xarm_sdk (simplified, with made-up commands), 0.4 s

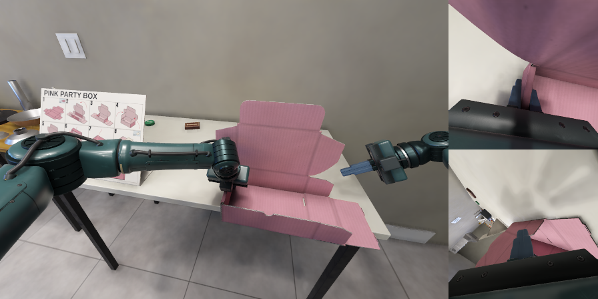R 532 -368 867, 19 82 -54, -58 -36 -74, 0. L 547 -27 803, 47 -11 -87, -23 -97 0, 9. Base. Camera 118 -1 1218, 84 -1 -54, -1 -100 0
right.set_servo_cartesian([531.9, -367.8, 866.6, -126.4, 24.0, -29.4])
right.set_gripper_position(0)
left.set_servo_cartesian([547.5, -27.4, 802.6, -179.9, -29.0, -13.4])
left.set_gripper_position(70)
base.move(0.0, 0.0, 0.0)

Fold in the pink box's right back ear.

right.set_servo_cartesian([534.8, -353.1, 845.9, -133.8, 2.8, -15.7])
left.set_servo_cartesian([548.3, -26.3, 798.3, -179.7, -29.7, -13.4])
left.set_gripper_position(48)
base.move(0.1, -0.1, 0.0)
